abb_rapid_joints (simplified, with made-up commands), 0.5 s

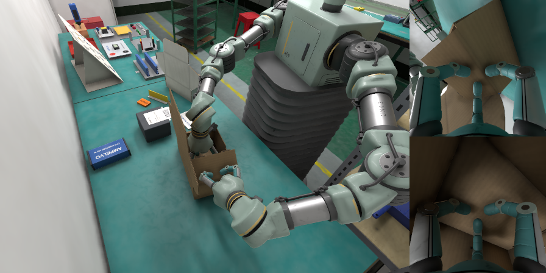R joints 76 -19 -95 43 -128 95 117, 516 165 -2, 1 0 -100, -14 99 0, 26, tips 0 -22 129, 18 10 128, -17 10 129. L joints 74 62 -93 72 -53 82 54, 502 314 99, 4 -85 -53, 0 53 -85, 29, tips 0 23 133, 19 -12 132, -19 -12 132. Torso joints 332. Base. Camera 648 645 655, -21 -66 -72, -96 27 3
T_ROB_R: MoveAbsJ [75.7,-19.1,-95.5,43.2,-127.9,94.9,117.5], v10, fine, tool0;
T_ROB_R: g_MoveTo 25.7;
T_ROB_R: Set_thumb [0.0,-22.1,128.5];
T_ROB_R: Set_index [17.8,10.1,128.3];
T_ROB_R: Set_middle [-17.4,10.0,128.6];
T_ROB_L: MoveAbsJ [73.6,62.5,-93.4,71.8,-53.1,82.3,54.4], v10, fine, tool0;
T_ROB_L: g_MoveTo 29.5;
T_ROB_L: Set_thumb [0.0,23.5,133.1];
T_ROB_L: Set_index [19.2,-11.7,132.2];
T_ROB_L: Set_middle [-19.0,-11.5,132.3];
Set_torso [331.7];
Set_base [0.0,0.0,0.0];

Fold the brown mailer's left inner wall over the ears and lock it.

T_ROB_R: MoveAbsJ [74.6,-19.6,-95.6,41.6,-127.9,94.2,116.8], v20, fine, tool0;
T_ROB_R: g_MoveTo 34.8;
T_ROB_R: Set_thumb [0.0,-25.4,132.1];
T_ROB_R: Set_index [22.5,13.2,132.1];
T_ROB_R: Set_middle [-21.6,12.4,132.1];
T_ROB_L: MoveAbsJ [68.7,59.7,-92.9,65.8,-50.9,83.8,48.0], v60, fine, tool0;
T_ROB_L: g_MoveTo 30.9;
T_ROB_L: Set_thumb [0.0,23.5,132.1];
T_ROB_L: Set_index [19.9,-12.1,132.5];
T_ROB_L: Set_middle [-20.4,-11.1,132.5];
